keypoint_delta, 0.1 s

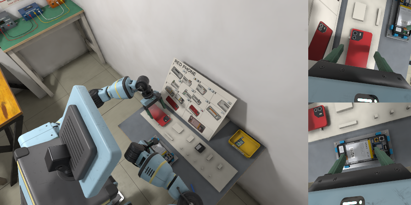R -99 985 343, 39 86 33, 65 -1 -76, 86. L -87 970 578, 32 87 -38, -76 0 -65, 92. Base. Camera 1025, -9 83 55, 99 11 0

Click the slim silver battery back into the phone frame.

R524483502500500499500500499 L500500500 B500500500
